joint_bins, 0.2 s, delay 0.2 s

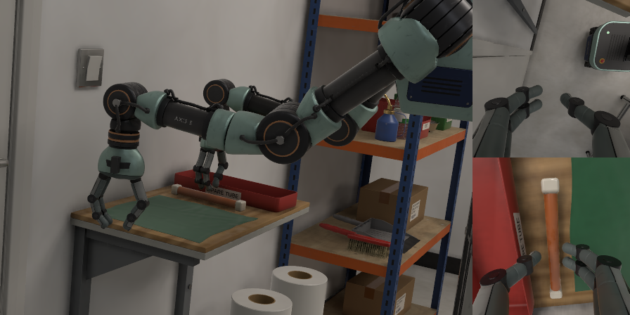R joints 28 19 72 17 -100 -75, 554 -381 912, 0 0 -100, 35 94 0, 30, tips 0 -23 145, 12 24 146, -12 24 146. L joints 40 -10 57 -7 -98 5, 617 150 932, 0 0 -100, -100 0 0, 26, tips 0 22 146, 12 -21 146, -12 -21 146. Torso joints 825. Base. Camera 135 1560 1355, 18 -97 -18, -97 -20 11

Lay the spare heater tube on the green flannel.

129 127 119 126 136 126 65 128 128 128 128 128 128 128 128 128 128 128 127 128 128 128 52 128 128 128 128 128 128 128 128 128 128 128 128 128
